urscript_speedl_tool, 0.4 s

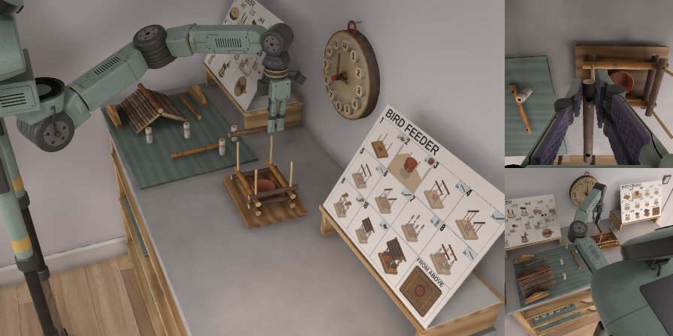R 65 787 1350, -1 100 1, 35 1 -93, 14. Base. Camera 982, 0 57 82, 100 -1 0

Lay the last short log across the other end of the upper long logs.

speedl(in_tool([0.007, 0.015, 0.002, 0.00, 0.00, 0.00]), a=5)
rq_move(237)
set_base([0.000, 0.000, 0.000])
